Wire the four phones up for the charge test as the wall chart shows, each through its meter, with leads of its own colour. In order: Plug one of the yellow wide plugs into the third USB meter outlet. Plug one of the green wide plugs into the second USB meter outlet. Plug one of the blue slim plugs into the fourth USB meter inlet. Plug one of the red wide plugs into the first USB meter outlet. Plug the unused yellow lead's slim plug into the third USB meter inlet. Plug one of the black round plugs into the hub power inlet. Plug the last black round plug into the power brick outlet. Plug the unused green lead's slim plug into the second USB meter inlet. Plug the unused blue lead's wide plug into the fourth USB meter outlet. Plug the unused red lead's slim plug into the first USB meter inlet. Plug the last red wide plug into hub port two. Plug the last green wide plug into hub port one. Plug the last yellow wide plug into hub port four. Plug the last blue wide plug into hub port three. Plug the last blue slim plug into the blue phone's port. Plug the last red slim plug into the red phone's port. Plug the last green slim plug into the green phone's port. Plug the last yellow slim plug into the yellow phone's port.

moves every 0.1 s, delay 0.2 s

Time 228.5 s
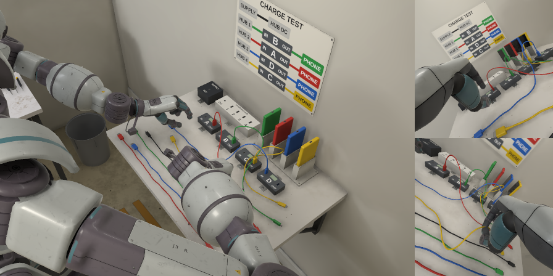C546 R509752434501600499579500561000t524549632i528564635m509556578e530671315 L479744509553582522424558470015t521467653i523417655m508446593e326685528

R489528516
R492524512
R495517509
R498509505
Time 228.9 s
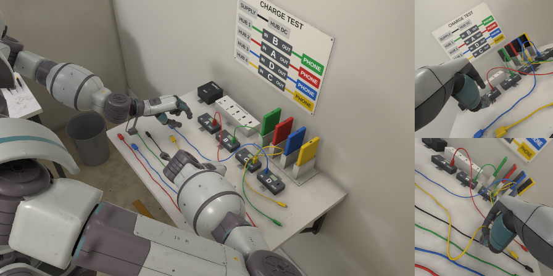C546 R505763440501600499579500561000t524549632i528564635m509556578e529677322 L479744509553582522424558470015t521467653i523417655m508446593e326685528

hold
hold
hold
hold
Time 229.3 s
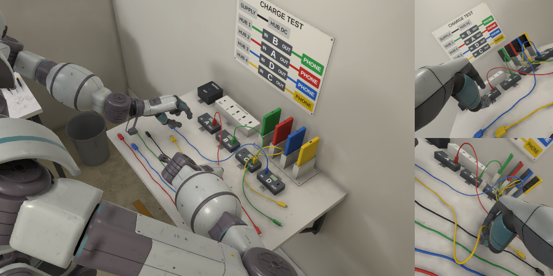C546 R503767442501600500579499561000t524549632i528564635m509556578e528681325 L479744509553582522424558470015t521467653i523417655m508446593e326685528

Rt501503500i501497499m500500501
Rt499491509i497511508m500499506
Rt498475515i495530514m500498512
Rt497470513i495530510m500500509
Rt497478506i496525506m500500507
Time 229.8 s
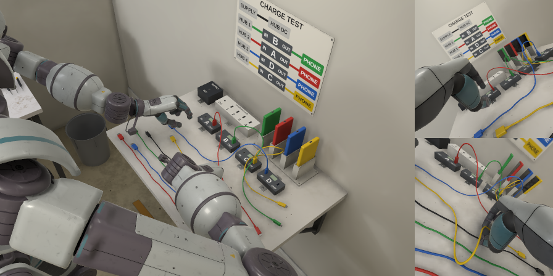C546 R503767443501600500579499561006t523539642i525575643m509554585e528681325 L479744509553582522424558470015t521467653i523417655m508446593e326685528

Rt500482503i497520503m500500504
Rt500484502i498515502
Rt500486502i498514502
Rt502488501
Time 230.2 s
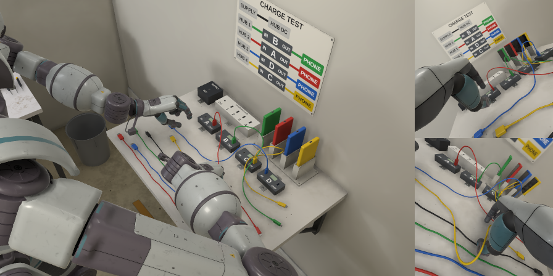C546 R503766443501600500579499561038t522519647i521601649m509554592e528680325 L479744509553582522424558470015t521467653i523417655m508446593e326685528

Rt499492500
Rt497495499i500503500
Rt499497498i500501500
R500506498t499499498
